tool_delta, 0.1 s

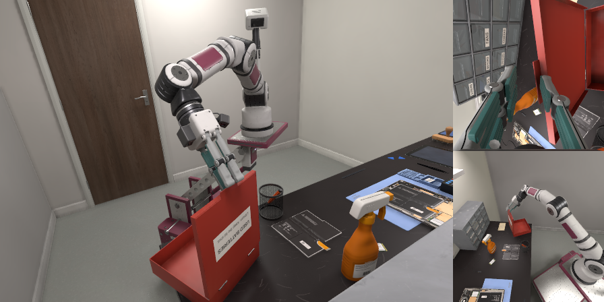R -19 255 462, 43 76 -49, -49 65 58, 30. Camera 1413, -3 38 92, 100 8 0

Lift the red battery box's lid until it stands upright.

R497490508499501500500
